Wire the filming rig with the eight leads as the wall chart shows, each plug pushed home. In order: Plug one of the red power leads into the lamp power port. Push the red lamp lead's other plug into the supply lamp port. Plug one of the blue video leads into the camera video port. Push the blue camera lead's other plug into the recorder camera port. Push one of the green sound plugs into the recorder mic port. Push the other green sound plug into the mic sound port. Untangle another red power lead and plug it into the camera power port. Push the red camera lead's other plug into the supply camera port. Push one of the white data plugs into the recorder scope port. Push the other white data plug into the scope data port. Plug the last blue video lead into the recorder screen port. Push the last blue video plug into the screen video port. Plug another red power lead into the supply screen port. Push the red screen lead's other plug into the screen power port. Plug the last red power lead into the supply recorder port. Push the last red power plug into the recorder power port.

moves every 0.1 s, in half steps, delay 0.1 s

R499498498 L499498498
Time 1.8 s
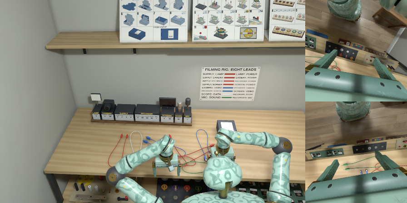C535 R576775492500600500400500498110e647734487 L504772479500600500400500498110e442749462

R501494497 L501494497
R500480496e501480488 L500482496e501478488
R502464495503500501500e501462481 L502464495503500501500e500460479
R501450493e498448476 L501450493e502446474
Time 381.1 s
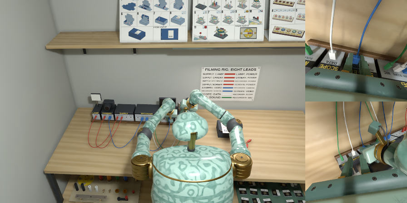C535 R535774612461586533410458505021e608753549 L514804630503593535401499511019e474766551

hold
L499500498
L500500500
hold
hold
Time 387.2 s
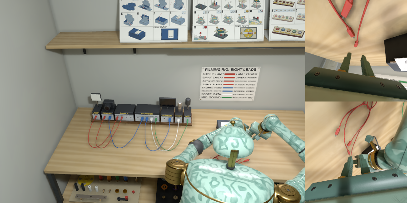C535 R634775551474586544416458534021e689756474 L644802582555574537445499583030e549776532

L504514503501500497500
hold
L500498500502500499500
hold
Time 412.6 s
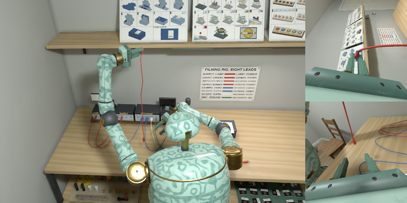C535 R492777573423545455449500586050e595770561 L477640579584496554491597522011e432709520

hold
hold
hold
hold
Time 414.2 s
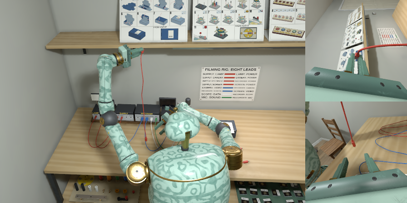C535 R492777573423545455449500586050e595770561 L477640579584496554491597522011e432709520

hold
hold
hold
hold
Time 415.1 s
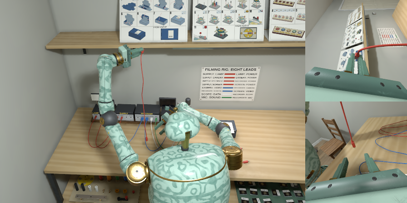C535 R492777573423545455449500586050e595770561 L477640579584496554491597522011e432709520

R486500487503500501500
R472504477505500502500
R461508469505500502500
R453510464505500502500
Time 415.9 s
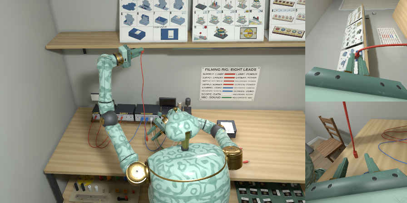C535 R478780562422546457449494586050e588772561 L478640579584496554491597522011e432709520

R464512476503500501500
R475510484
R485508490
hold
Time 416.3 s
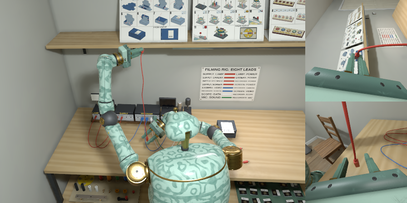C535 R471783558422546458449493586050e582774560 L477640579584496554491597522011e432709520

hold
hold
R499498498500500500460
R499498498500500500460
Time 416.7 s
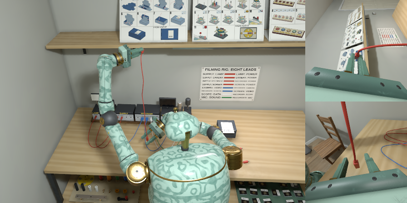C535 R471783558422546458449493586050e582774560 L477640579584496554491597522011e432709520

R501498497500500500460
R502498499
hold
hold
hold
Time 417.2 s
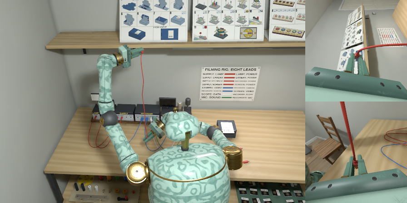C535 R471783558422546458449493586011e582774560 L477640579584496554491597522011e432709520

hold
R501500497500500500510
R501500497500500500508
hold
R500498500
R504496503
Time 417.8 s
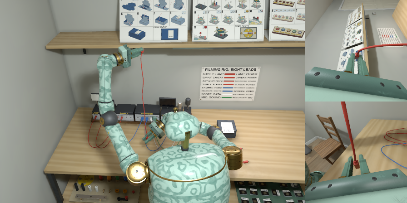C535 R471783558422546458449493586019e582774560 L477640579584496554491597522011e432709520

R512492505
R517490507
R517490507
R513492507
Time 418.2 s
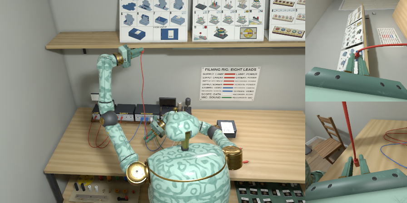C535 R473782559422546458449493586019e583773560 L477640579584496554491597522011e432709520

hold
hold
hold
R499498498500500500481
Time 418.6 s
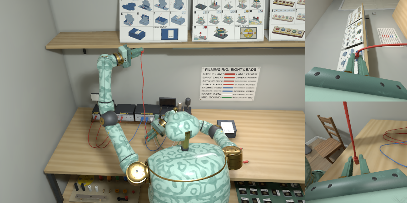C535 R474781560422546458449493586019e584773561 L477640579584496554491597522011e432709520

hold
hold
hold
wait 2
R506502506506498499500 L497516506503500505500
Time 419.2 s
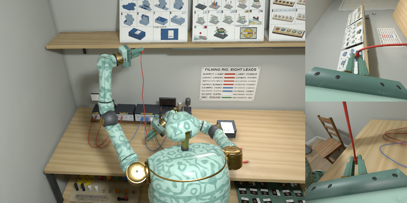C535 R474781560422546458449493586011e584773561 L477640579584496554491597522011e432709520

R510506515513496495500 L493540517507498510500
R517510532526492489500 L483578536514496518500
R523514547536490483500 L475612550517494527500
R527516554540490481500 L470630555516494534500
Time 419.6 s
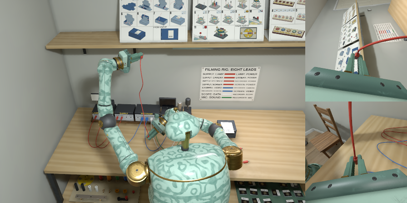C535 R477783565426555462445484582011e584770561 L475652585583500556481594529011e428715523

R528516556541490483500 L473634555514494538500
R527514554541490483500 L472634554508492541500
R528512556541492483500 L470636555505490543500
R528508556541494483500 L468636554502488546500
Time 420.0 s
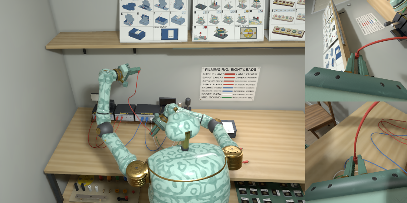C535 R482786576437574476437469571011e583762563 L469681596577517561454582534011e422731525

R528508557539494484500 L468638554498488547500
R527506558537494485500 L467638549493486547500
R527504558537494485500 L465638548490486549500
R528502556536494483500 L461636546490486549500
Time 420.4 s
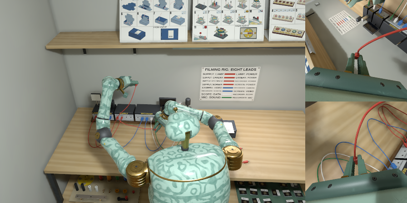C535 R488788589446584495430459558011e583757564 L462710608561542567427562527011e419741525

R528498557535494481500 L463638545491486550500
R528496557535492477500 L461638541491486550500
R526492557534490475500 L459636538493488551500
R528490557533488473500 L459634533498492551500
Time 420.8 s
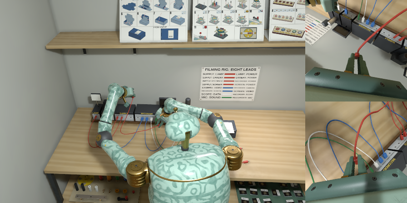C535 R493788601459590516421457542011e582753564 L453740617535565567407533516011e419748526

R528488557535486472500 L459636533502494554500
R528490557537486471500 L459636533502494554500
R527494558538484473500 L461632532502496551500
R524504557535484477500 L463634533502496546500
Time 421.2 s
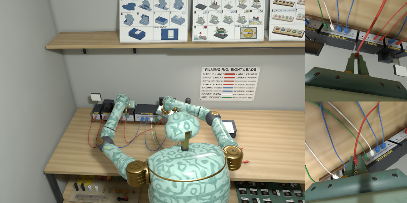C535 R499787613475590536409465524011e579748564 L444769624505573568401495512011e419758526

R519520553532486483500 L470632532501496540500
R513550541520492491500 L485614531502496524500
R506572528 L498592526
R502562517502498499500 L502562517
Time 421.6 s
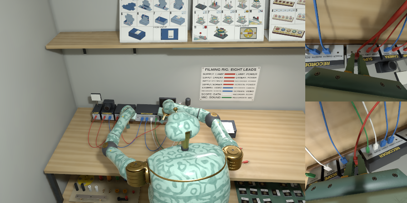C535 R503794624481584550404472510011e578751564 L439795631486572568405472510011e424769526

R501540506 L502538508e508508502
R501518502 L502516504500500500500e503500501
hold
hold
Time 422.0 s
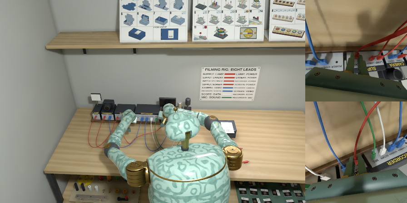C535 R503801626481584550404473510011e577757563 L439803633486572568405472510011e426772527

hold
R501498497
hold
hold
hold
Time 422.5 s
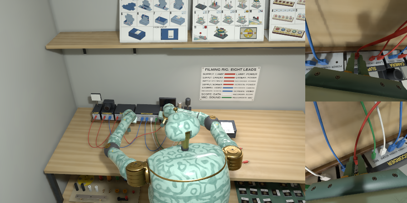C535 R503802626481584550404473510011e577757563 L439803633486572568405472510011e426772527

R500500500 L504496503502500499500
R501502502500502500500 L508494507
R502502508 L510492515
R503502514 L509492520
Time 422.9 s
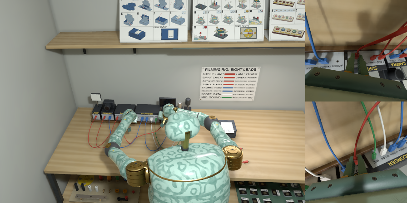C535 R503802627481584550404473511011e577757563 L440802634486572568404472510011e427772528

R501500515 L507494521
R500498513 L504498516
hold
R502500504 L500498504503500501500
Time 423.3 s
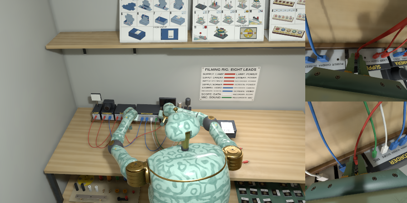C535 R503802629481585550404473511011e575757563 L441802638486572568404472510011e432770531

hold
hold
hold
L502496508
L502496512
